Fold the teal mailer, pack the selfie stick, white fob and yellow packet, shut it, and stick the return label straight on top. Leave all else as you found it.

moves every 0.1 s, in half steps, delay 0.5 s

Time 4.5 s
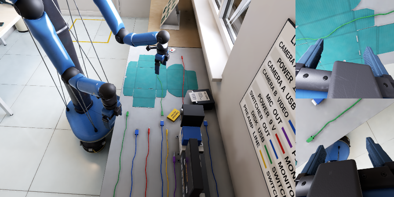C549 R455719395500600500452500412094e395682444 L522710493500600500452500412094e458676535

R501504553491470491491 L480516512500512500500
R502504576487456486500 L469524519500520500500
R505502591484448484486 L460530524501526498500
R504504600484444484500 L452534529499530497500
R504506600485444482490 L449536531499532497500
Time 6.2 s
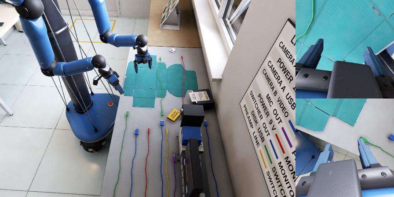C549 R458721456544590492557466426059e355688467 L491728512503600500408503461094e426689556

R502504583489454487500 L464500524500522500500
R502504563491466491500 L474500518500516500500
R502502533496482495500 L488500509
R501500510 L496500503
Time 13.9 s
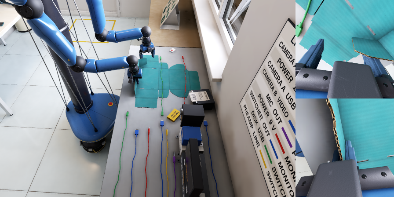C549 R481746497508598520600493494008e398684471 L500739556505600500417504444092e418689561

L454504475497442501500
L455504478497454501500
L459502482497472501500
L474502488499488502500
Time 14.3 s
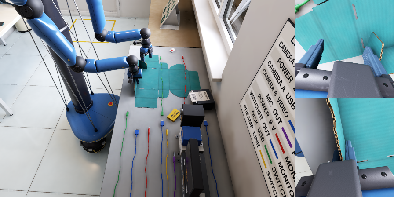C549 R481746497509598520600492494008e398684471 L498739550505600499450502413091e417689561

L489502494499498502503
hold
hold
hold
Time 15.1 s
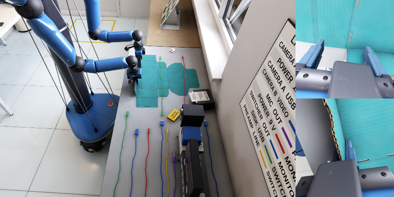C549 R480746497508598521600492496008e397684471 L486739544505600499496500400091e406688564

L523498496
L546494495
L576490491
L593488485500506500496
L582492474502530501500
L561498463502556501489
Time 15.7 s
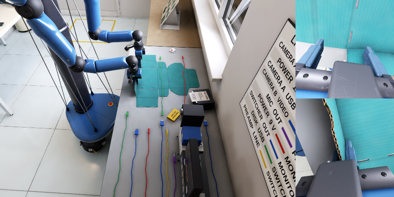C549 R480746497508598521600492497008e398684471 L486739544505600499496499400093e408688564

L546504450502574501500
L539508441502584501494
L536512438502588501500
L535512437502588501494
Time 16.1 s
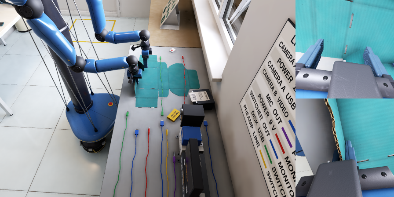C549 R481746497508598520600493496008e398684471 L500737542505600499493499400094e421689560

L535512437503588504500
L535512440503588504494
L533514443502584501500
R496514500 L527518451500574500500
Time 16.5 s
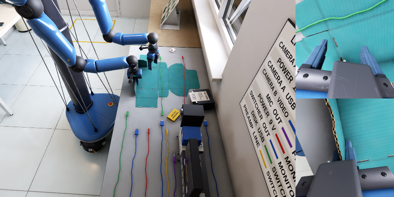C549 R481746497508598520600493496008e398684471 L512738531503600499444501417077e434688556

R496510500 L517530468500544500500
R495506502 L511536488500514500500
L520524497
R493504501 L535508499
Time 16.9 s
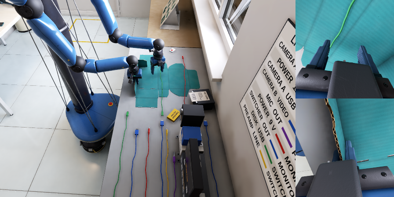C549 R481746497508598520600493496008e398684471 L519740518500600500405500470065e446684549

R484504500 L547504498500500500500
R470504502 L552504497
R451504503 L554502497
R432506504 L556504498
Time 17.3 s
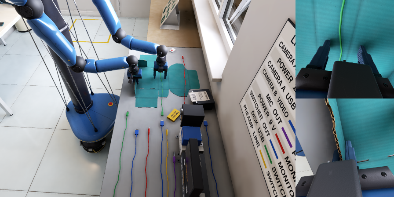C549 R481746497508598520600493495008e398684471 L523747510500600500400500505065e452682545

R423508503 L557506497
R420504504 L554504497
R416504504 L547504498
R418506503 L538504498
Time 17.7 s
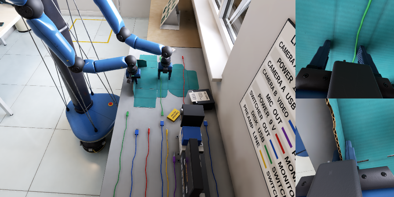C549 R478746498509598520600492494008e395685471 L532747510500600500400500506064e460677542

R418504503 L522504498
R409508503 L509504500
R416506504
R417504505
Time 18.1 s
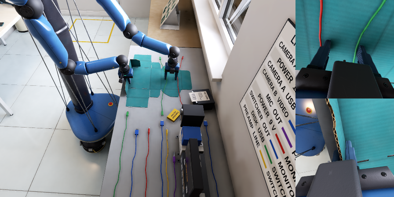C549 R464746498509597520600492494008e381688469 L544747509500600500400500506065e473668539

R417504505
R417504505
R423504503
R433504502
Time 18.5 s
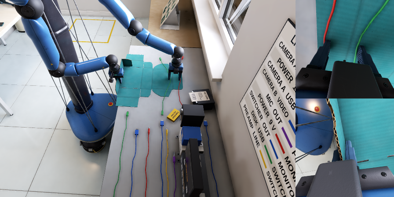C549 R448747499509597521600492494008e366689465 L549747509500600500400500506064e479662537

R448502503
R464502503
R483502502
L500502500
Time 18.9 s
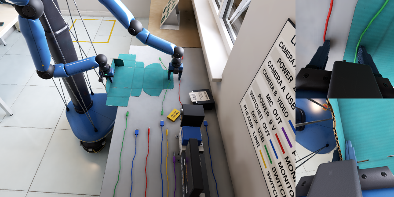C549 R430747500509598520600492494008e349687458 L549747509499600500400499506065e480662537

hold
hold
R498500499 L500474500
R498502499 L500450500
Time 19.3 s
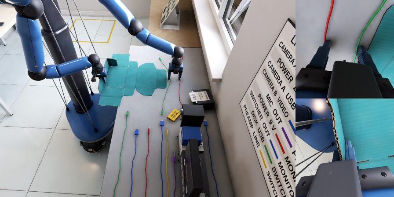C549 R421747501507598520600494494008e344685455 L549747509500600500400500505065e479662537

R499510502500500496500 L500442500
R499518502500502488500 L497450501
R500520500499500486500 L498468499
R503518499500500487500
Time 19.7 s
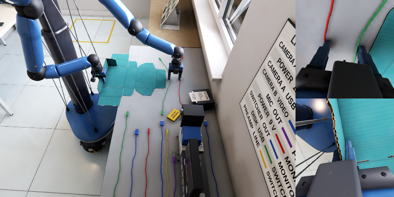C549 R420747501507598520600494494007e344685454 L549747509500600500400500505065e478663537

R522508498500500491500 L500500500
R545500497
R560494499
R564492499
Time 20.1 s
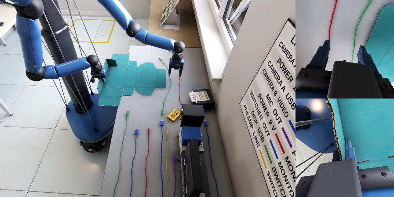C549 R420749501512597520599489494007e342684453 L549736509500600500400500505065e476666538

R567494498
R566494495
R566496495
R565498497
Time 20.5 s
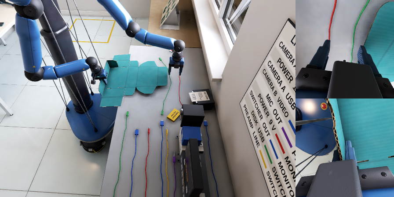C549 R425751500519596520598482494007e343685453 L549735509500600500400500505065e476666538

R556498498502500505500
R551496498502500508500
R553496499504500509500
R559496500502500508500
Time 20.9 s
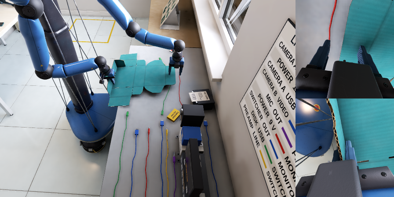C549 R439749500519596520598482494007e353688461 L549735509500600500400500505065e476666538

R570498502504500502500
R570504502502502496500
R548508499
R530512498
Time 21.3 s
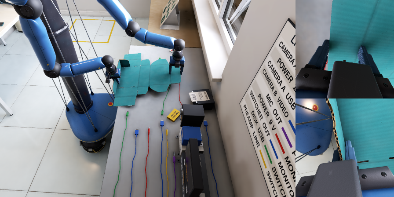C549 R447748499512597519599489494008e364689465 L551733509503600500400503505068e476665538

R519514499501500498500
hold
hold
hold
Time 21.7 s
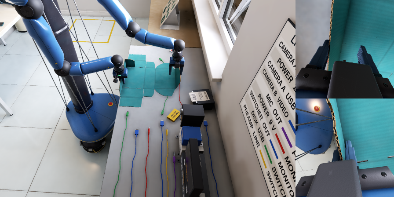C549 R457747499505598521600496495008e377689468 L550735509501600500400501505065e475666538

R505514498501502498500 B499500501
R506514494 B498500504
R507514488501504498500 B496501507
R506514481500508500500 B495501511
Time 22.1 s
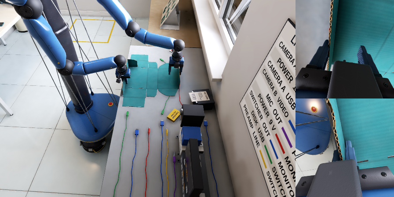C549 R461747498506598521600495495008e380688469 L549734509501600500400501505065e476666538

R507514474500510500500 B493501514
R507514470500512500500 B492501517
R508514465500514500500 B491502519
R508514464500514500500 B491501521
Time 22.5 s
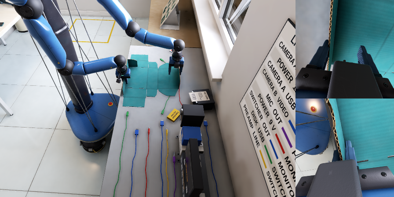C549 R461747498506598521600495496008e380688469 L549735510501600500400501505065e475666540

R509514462499514502500 B490501521
R509514462499516502500 B490501521
R509514462499516502500 B491502520
R508514465500514500500 B491501519
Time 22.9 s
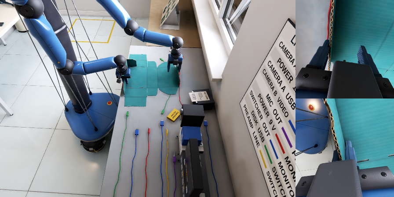C549 R461747498506598521600494497008e379688470 L547735518501600500400501501065e472666545

R507514470500514500500 B492501516
R504514475499512502500 B494501514
R504514480499510502500 B496501511
R505512487499510502500 B497500507
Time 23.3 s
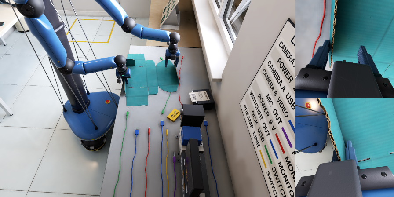C549 R461747499506598521600494497009e379688472 L544735532501600500400501495065e467666553

hold
hold
hold
L513502489500500496500
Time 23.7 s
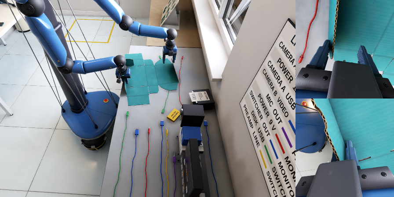C549 R461747499506597521600494497011e379688473 L540735543501600500401501489065e463666560

L531500476499500486500
L541498467499500481500
R499512497 L542496466500500479500
L542488464500500475500
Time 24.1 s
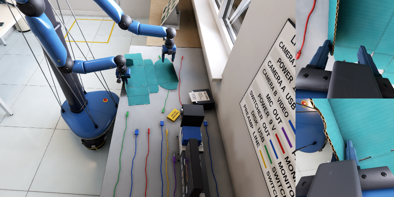C549 R461747499506598521600494497011e379688473 L539735545501600500401501488065e461666562

L542480464497498471500
L535474469495492472500
L521470482494482478504
L483472511489464494500
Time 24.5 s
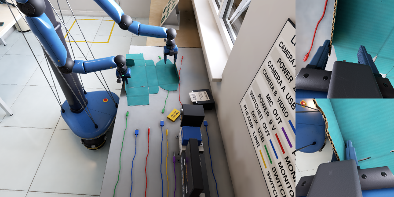C549 R462747499507598521600494496010e379688473 L545734541510600499401510488065e462665560

L446478541485446510507
L420490554485436519500
L408498552486430522510
L400506546488428521500
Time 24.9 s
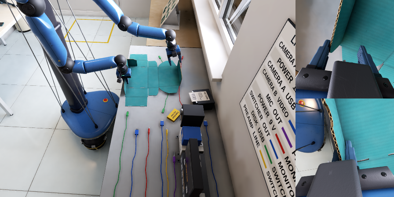C549 R462747498508598519600493496008e379688474 L554730534531595498406530483065e459667557

L396512541491430520500
L395516538492430519500
L397516537492432519504
L407514533493438517500
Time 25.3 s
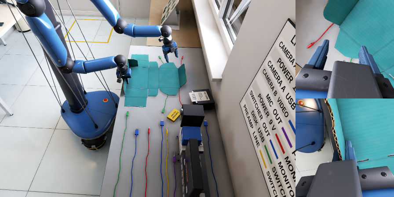C549 R463747498508598519600493495008e379688474 L544726541526597500416522450072e451674561

L418512528494446515500
L441510520496460511500
L466506511498476508500
L486502504
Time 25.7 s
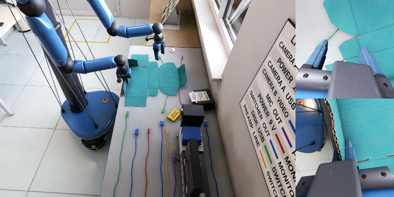C549 R463747498508598520600493495008e379688474 L521728550512599502452507412075e437682566

hold
hold
R491518500
L503502499496500500500
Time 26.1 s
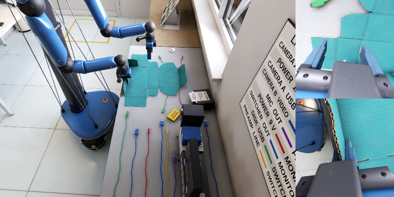C549 R463747498508598520600493495008e379688474 L503730557501600499492499400079e425686570

R491500500505502498500 L515506493477498501500
R489478499508502490500 L531510485457498504500
R496458500508502486500 L536514483446498503500
R497456501505502487500 L530518487446496503500
R499472502502502492500 L518536492456498501500
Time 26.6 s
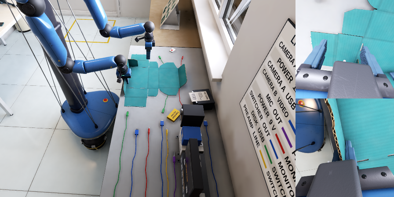C549 R463747498508598519600493495008e379688474 L502730557500600499494499400079e425686570

R499490502 L512550491470500500500
L504540477485500499500
R500504500 L500518466
R498522499498500508500 L497506476500500500500
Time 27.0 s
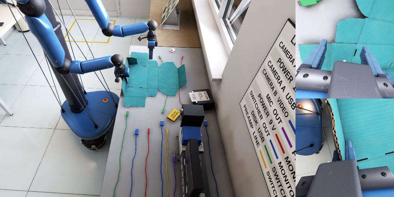C549 R461742498515596523599486494007e374689473 L508733554498596472496472404079e429685573

R498542499497500514500 L498500487502500501495
R500550500498500517500 L500490487509500500500
R502544501499500515500 L500476475519500499489
R502526501499500511500 L496464457521500500500
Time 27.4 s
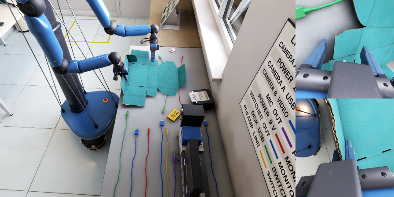C549 R461738498518595523598483493007e372689472 L511741551498586449497449414079e432684576

R497504501502500501500 L500510509491500500500
R497502501
hold
L502498501500500500500
